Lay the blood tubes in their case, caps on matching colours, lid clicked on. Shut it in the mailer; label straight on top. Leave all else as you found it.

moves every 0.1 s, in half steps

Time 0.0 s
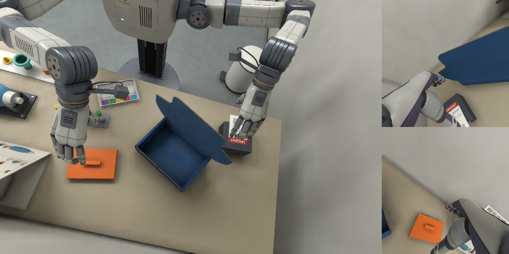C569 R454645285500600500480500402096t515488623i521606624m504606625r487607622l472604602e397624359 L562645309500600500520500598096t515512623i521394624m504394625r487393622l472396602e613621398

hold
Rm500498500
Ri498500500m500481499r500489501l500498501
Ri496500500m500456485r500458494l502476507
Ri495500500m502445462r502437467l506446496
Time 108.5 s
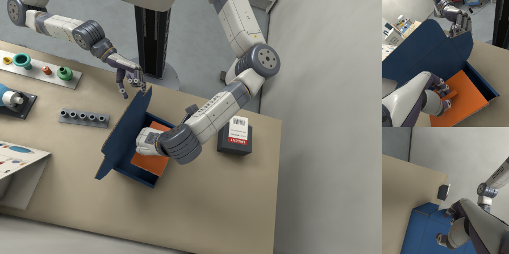C569 R479668334520547414597499523026t515518624i515575625m506544574r490540566l479539559e379669406 L500664288516598493590482460009t515464624i523441626m505441625r490457555l478458551e567616337

hold
hold
hold
L479518506500502502500
L461540514500502504500
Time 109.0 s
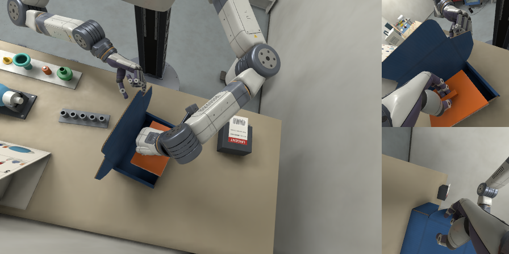C569 R479668334520547414597500523026t515518624i515575625m506544574r490540566l479539559e379669406 L499665288516598493590483460008t515464624i523441626m505441625r490457555l478458551e567616337

L460564519502502504500e482530498
L475574511e486528500
L491582505e488530501
L496580502t502478491
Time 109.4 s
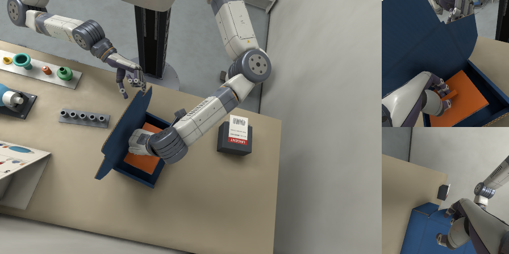C569 R479668334520547414597500523026t515518624i515575625m506544574r490540566l479539559e379669406 L493679291514599494590485459009t515464624i523441626m505441625r490457555l478458551e563622337

L500564500
L500546500
L498530500
L500522502
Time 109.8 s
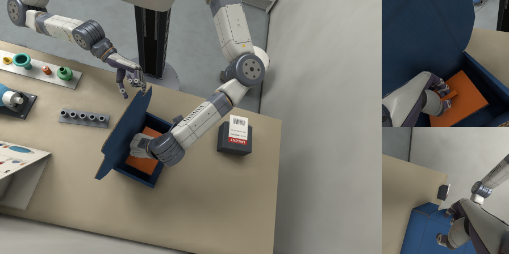C569 R479668334520547414597500523026t515518624i515575625m506544574r490540566l479539559e379669406 L493689290514599494590485459009t515464624i523441626m505441625r490457555l478458551e562627338

L500512502
hold
hold
L502504500500502500500
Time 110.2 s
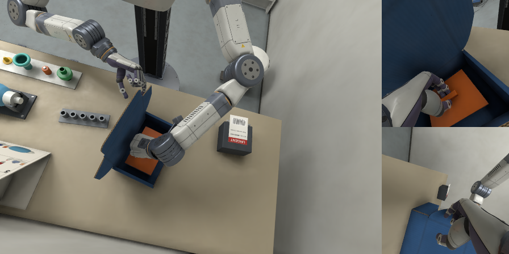C569 R479668334520547414597500523026t515518624i515575625m506544574r490540566l479539559e379669406 L493690291514599494590485459009t515465624i523442625m505442624r490457555l478458551e562628338

hold
hold
hold
R523498489500500504500 L500512500
R544498479503500508500 L500518500
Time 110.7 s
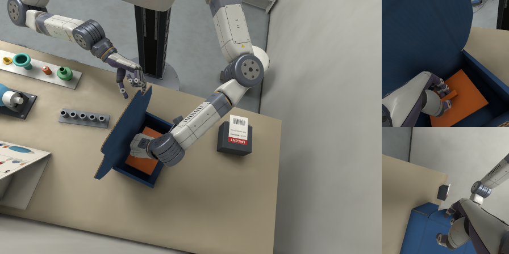C569 R480667333520547414597500523026t515518624i515575625m506544574r490540566l479539559e380670405 L493690291513599494590485458009t515466624i523442625m505442624r490457555l478458551e562628338

R559498469505500511500 L502518500t502476491m500509496
R554500466506502513500
R546502461503506510500e565506456
R533504456500512504500t500502500i499501501e562514477
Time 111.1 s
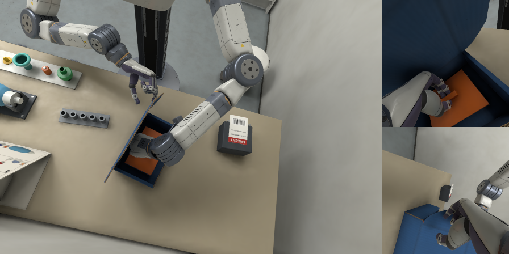C569 R490667328515551415597507522024t515518624i516572625m506544574r490540566l479539559e393671395 L493691291513599494590485458009t515467624i523443625m506443624r490457555l478458551e561628338

R524504459498524502500t500501500e566524497
R513502468498536502500i499503501e570530510
R508500479498542500500i499504500
R502502484496544500500i499504500
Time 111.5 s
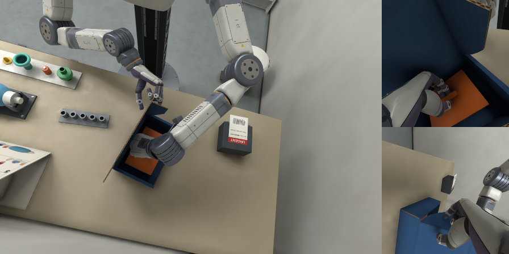C569 R493668323497550414600509502024t515519624i515573625m506543574r490540566l479539559e406675395 L493691291513599494590485458009t515467624i523443625m506443624r490457555l478458551e561628338

R502502486496542500500
R500502486496536500500i499502500
R501502490498524500500
R497502494498508500500 Lt503474490i498511496
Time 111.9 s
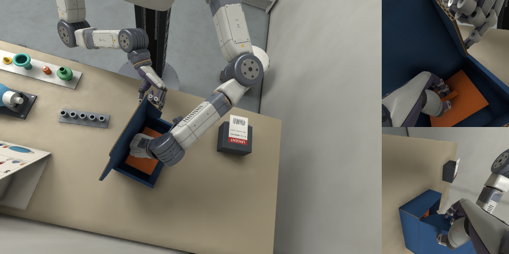C569 R493667321477548415597508478025t515519624i515575625m506543574r490540566l479539559e418679399 L493691291513599494590485458009t515467624i523443625m506443624r490457555l478458551e561628338

R496502498500488500500
R494502503502472498500
R493502505502464496500
R493502505502462496500i500499500
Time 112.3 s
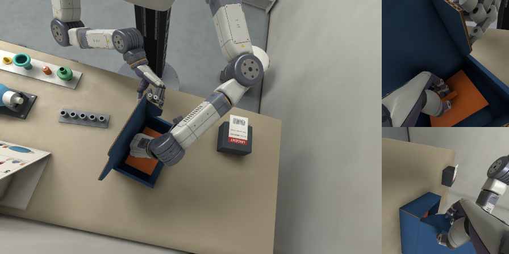C569 R493667322489549413599507492025t515519624i514576625m506543574r490540566l479539559e410678398 L493691291513599494590485458009t515467624i523443625m506443624r490457555l478458551e561628338

R492502503502462496500
R492500503502462496500i500498500
R493500505502462496500
R494500503502466498500
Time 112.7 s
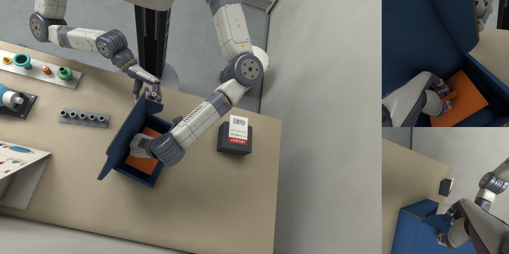C569 R492667323512549414598505517025t515519624i515575625m506543574r490540566l479539559e396671394 L493691291513599494590485458009t515467624i523443625m506443624r490457555l478458551e561628338

R496500500502478498500i500498500
hold
hold
hold
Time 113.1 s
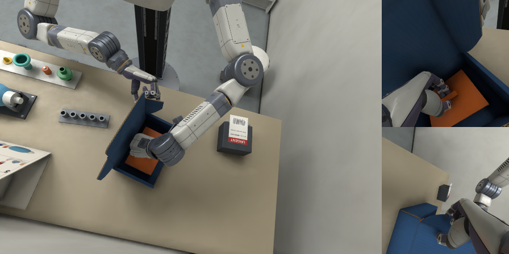C569 R492667324521549416596504526024t515519624i515574625m506543574r490540566l479539559e391668392 L493691291513599494590485458009t515467624i523443625m506443624r490457555l478458551e561628338

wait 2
Ri501499500 Lm500507497
R499502494
hold
R499504494
hold
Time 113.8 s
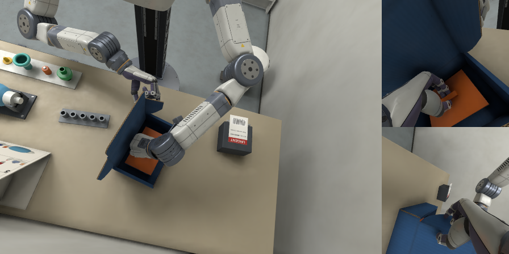C569 R492667324521549416596504526024t515519624i516574625m506543574r490540566l479539559e391668392 L493691291513599494590485458009t515466624i523443625m506443624r490457555l478458551e561628338

hold
Ri499499500
L502514500t501486496i499506498m500504499
L502504500t500501500i500501500m500501500
L502498500t500502500i500498500m500498500
Lt500504500i500496500m500496500
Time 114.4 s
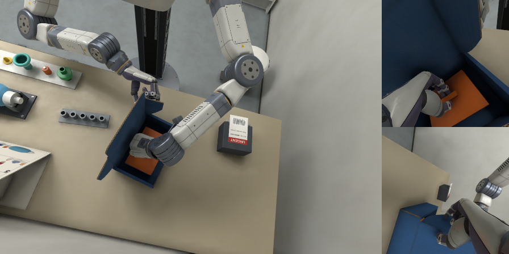C569 R492668323521549416596504526024t515519624i515574626m506543574r490540566l479539559e391668392 L493690291514599494590485458012t515469625i523442625m506442625r490457555l478458551e562628338

Lt500506500i500491500m500492500r500501502l500501501
Li500491500m500492500r500502506l501503503
L502482500t500503500i501494500r500501504l501502506
L502450498i501496501m500498501r500503504l501501503
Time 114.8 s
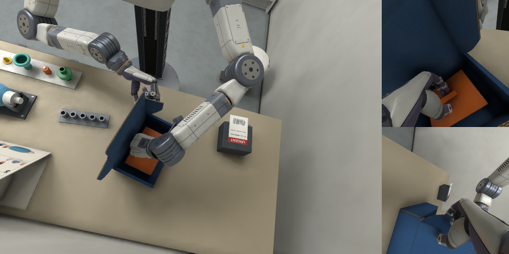C569 R492668323521549416596504526024t515519624i515574626m506543574r490540566l479539559e391668392 L493690291514599494590485458026t514474625i523433625m506433625r490459560l478460554e562627338

L506416495i501499500r500501505l500500502e515458494
L509394493500498500500t501500500i500501500l500500502e515448492
L506388481496494504500r500499504e511446491
L492392465493490509500
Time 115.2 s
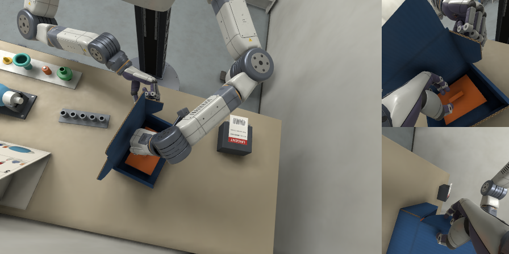C569 R492668323521549416596504526024t515519624i515574626m506543574r490540566l479539559e391668392 L495671289513599493590485460027t515474624i524433625m506433626r490460565l478460557e565618337

L476402448488486515500l500500502
Ri501500500 L463414436484482518500
L456420429482478522500l501500501
L453424427480476522500l501500501
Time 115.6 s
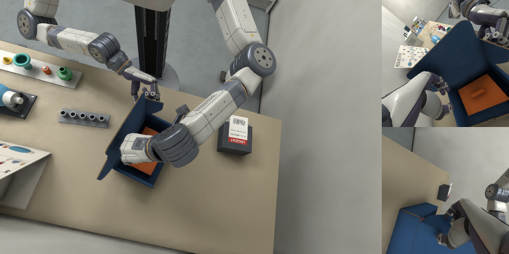C569 R492668323521549416596504526024t515519624i516574626m506543574r490540566l479539559e391668392 L488653277503599484596493471026t515474624i523433625m506433626r490460566l478460559e561613335

L446430430482480522500
L434442437488492519500l500501501
Ri499500500 L426466452498508514500
L425496474507524505500
